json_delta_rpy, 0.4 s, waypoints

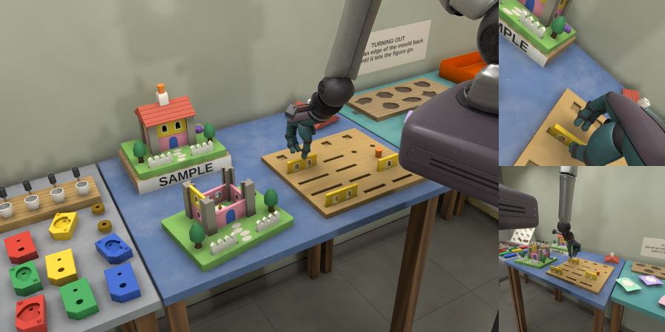R 534 -47 59, 0 0 -100, 98 -22 0, 24, tips 15 27 125, 24 66 126, 7 66 125, -10 40 66, -21 39 60. Base. Camera -181 748 671, 64 -56 -52, -67 -74 -4

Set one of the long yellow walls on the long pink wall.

{"arm": {"position": {"x": -0.3, "y": -7.4, "z": -23.7}, "rotation": {"roll": -0.1, "pitch": -0.1, "yaw": -2.1}, "thumb": {"thumb_x": 0.0, "thumb_y": -0.5, "thumb_z": 0.0}, "index": {"index_x": 0.0, "index_y": -0.1, "index_z": 0.0}, "middle": {"middle_x": 0.0, "middle_y": 0.8, "middle_z": 0.1}, "ring": {"ring_x": 0.0, "ring_y": 0.1, "ring_z": -0.1}, "little": {"little_x": 0.3, "little_y": -0.1, "little_z": 0.1}}, "base": {"forward": 0.0, "left": -0.1, "turn_left": 0.0}}
